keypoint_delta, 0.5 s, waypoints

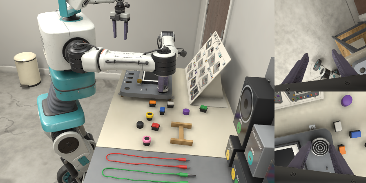R 145 644 1109, 0 100 0, -44 0 -90, 56. L -105 575 1661, 0 100 0, 90 0 -43, 70. Base. Camera 720, 1 52 85, 100 -2 0

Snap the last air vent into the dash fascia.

R500517500495501491505501508 L500500500499501500499500502
